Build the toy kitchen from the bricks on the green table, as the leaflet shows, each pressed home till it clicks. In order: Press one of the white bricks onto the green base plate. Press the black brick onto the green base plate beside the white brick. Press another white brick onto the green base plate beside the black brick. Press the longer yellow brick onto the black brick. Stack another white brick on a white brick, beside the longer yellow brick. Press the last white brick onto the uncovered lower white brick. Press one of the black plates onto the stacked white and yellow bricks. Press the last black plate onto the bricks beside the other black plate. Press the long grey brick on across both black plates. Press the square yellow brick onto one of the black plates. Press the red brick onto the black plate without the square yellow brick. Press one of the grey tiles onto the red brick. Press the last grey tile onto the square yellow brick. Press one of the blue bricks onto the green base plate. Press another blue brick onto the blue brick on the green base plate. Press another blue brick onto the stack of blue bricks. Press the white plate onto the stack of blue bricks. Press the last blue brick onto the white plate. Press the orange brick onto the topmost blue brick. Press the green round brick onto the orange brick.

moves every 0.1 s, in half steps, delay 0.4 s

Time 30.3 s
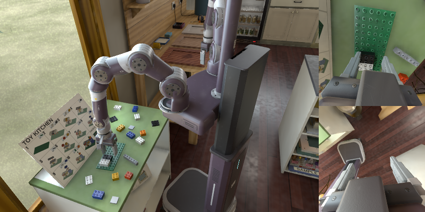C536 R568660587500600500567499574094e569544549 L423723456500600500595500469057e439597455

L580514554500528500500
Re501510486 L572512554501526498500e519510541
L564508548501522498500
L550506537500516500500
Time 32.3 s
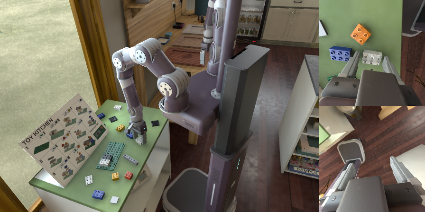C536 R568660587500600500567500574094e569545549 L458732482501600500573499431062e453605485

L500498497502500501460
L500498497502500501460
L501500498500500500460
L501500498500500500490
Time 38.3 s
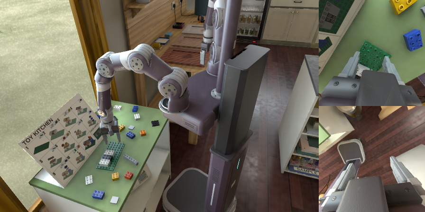C536 R568660587500600500567500574094e569545549 L420726477500600499598500518062e439601470

L509498549503464500500
L508498550503464500500
L508496550500464500500
L508496556500464500500
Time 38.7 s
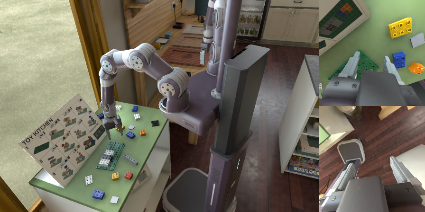C536 R568660587500600500567500574094e569545549 L422726490500600499588500547062e443602479

L507496558500466500500
L507498548500472500500
L505498534502480501500
L503498517
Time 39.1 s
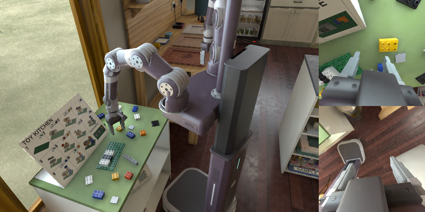C536 R568660587500600500567500574094e569545549 L424725501500600500571500570062e446604487

hold
hold
hold
hold
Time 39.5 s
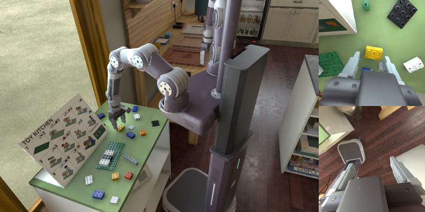C536 R568660587500600500567500574094e569545549 L425725511500600500557501582062e449605491

hold
L500500497
hold
L500498497
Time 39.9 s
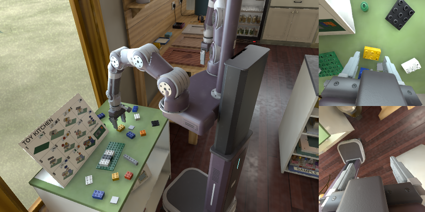C536 R568660587500600500567500574094e569545549 L425725511500600500557500582062e449605491

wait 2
L501512498
L501524498
L500524500501502498500
L501520498
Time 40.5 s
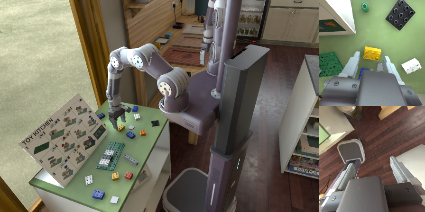C536 R568660587500600500567500574094e569545549 L425725511500600500557500582062e448605491

L501516498500500500500
L501512498
L501508498
hold
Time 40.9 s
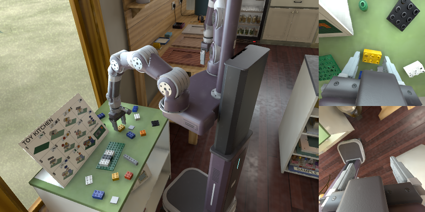C536 R568660587500600500567500574094e569545549 L425730511501600500558499582062e448610491

L500500497
L500500497500500500460
L501500498500500500460
L501498498500500500460
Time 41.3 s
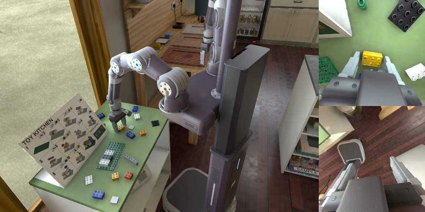C536 R568660587500600500567500574094e569545549 L425733511501600500557500582062e448612491

L501498498500500500490
L501498498502500501490
L501492496502502501490
L501484488500504500500
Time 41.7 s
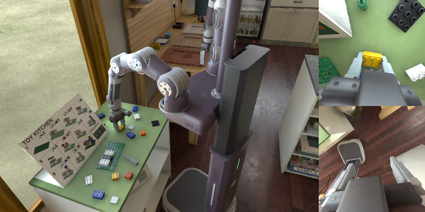C536 R568660587500600500567500574094e569545549 L425733511501600500557500582046e448613491

L499480467500514500500
L499478444500526500500
L497478433500532500500
L497480433498534499500
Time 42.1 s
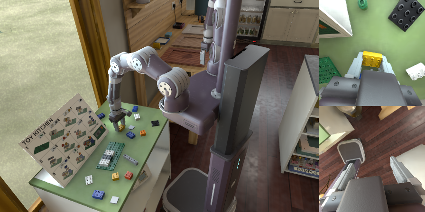C536 R568660587500600500567500574094e569545549 L425731510500600500559500581046e448610491

L497482433498536499500
L495484436498538499500
L494486438500538500500
L491488438500538500500
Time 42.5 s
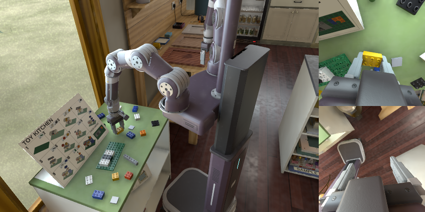C536 R568660587500600500567500574094e569545549 L424727497500600500576499565046e444604483

L490490440499536502500
L490492440499536502500
L488494439500538500500
L486496438498538499500
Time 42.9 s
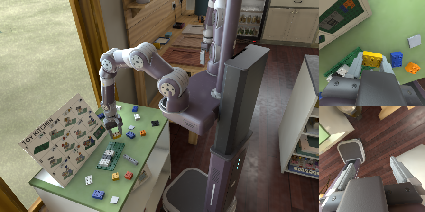C536 R568660587500600500567500574094e569545549 L422724484501600500591499541046e441600474

L486498438500536500500
L486498435499536502500
L486498432499538502500
L486500432499536502500
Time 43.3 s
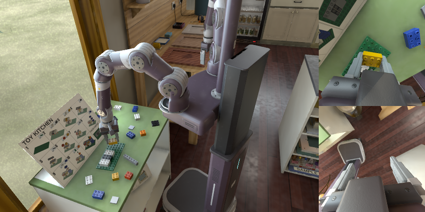C536 R568660587500600500567500574094e569545549 L420723472501600500599499517046e439598467

L490502443499528502500
L494502458499518502500
L495500479
L498498493500502500500
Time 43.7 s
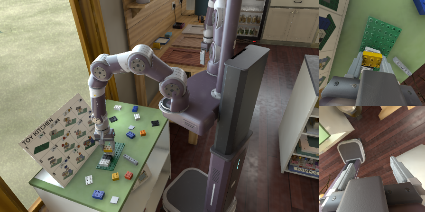C536 R568660587500600500567500574094e569545549 L416723458500600500599500489046e436598456

hold
hold
hold
hold
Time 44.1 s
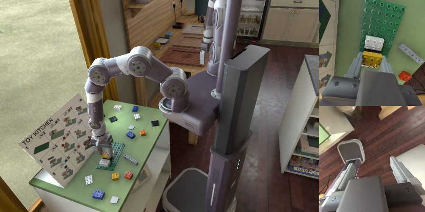C536 R568660587500600500567500574094e569545549 L415723450500600500597500478046e435599449

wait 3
L503498500
hold
L502498501
hold
hold
L503504500
L502510501
